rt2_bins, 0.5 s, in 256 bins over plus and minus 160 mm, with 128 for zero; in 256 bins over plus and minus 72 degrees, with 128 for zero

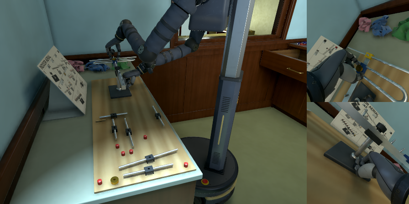R 473 165 790, 26 24 -93, 71 60 35, 0, tips 34 68 99, 20 42 63, 5 40 64, -10 37 58, -22 37 55. L 589 87 954, -1 -1 -100, -99 -14 1, 16, tips 16 -25 124, 15 -69 125, 6 -43 73, -10 -40 63, -21 -39 58. Base. Camera -166 1140 1298, 37 -80 -46, -91 -42 -1

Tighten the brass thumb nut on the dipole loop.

0 128 128 128 128 128 128 255 128 128 128 128 128 128 128 128 128 128 128 128 128 128 128 128 128 128 129 128 169 255 129 120 126 130 136 125 128 128 125 128 128 126 128 128 126 128 128 128
